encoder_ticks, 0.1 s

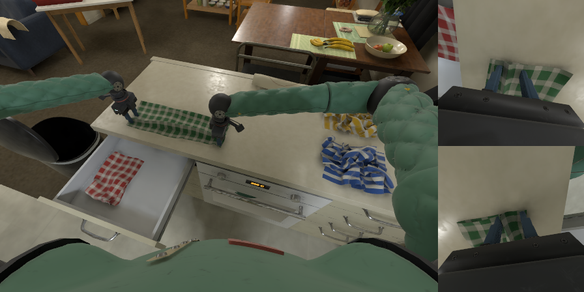R joints 74 31 -99 113 -112 80 12, 620 -9 929, 3 -1 -100, -96 29 -4, 37. L joints 76 61 -98 98 79 -69 -68, 757 428 928, 3 -1 -100, 95 -30 3, 38. Torso joints 830. Base. Head 0 55. Camera 130 2 1580, 57 0 -82, 0 -100 0
2885,2404,922,3338,768,2964,2189,37,2914,2741,936,3161,2950,1259,1275,38,830,0,0,2048,2047,2673

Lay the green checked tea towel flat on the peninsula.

2886,2404,922,3341,764,2965,2194,37,2912,2741,935,3161,2949,1261,1275,38,830,0,0,2048,2047,2673
